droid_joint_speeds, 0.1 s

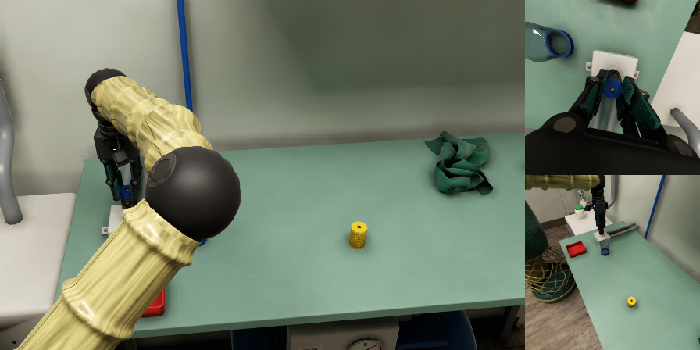R joints 133 23 59 99 -52 -75 30, 700 0 1023, 1 0 -100, -51 86 -1, 26. Torso joints 483. Camera -5 -762 1824, 68 41 -61, 52 -86 0

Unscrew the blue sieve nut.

[-0.21, 0.09, 0.29, 0.00, -0.21, -0.20, -1.96, 1.00, 0.001]
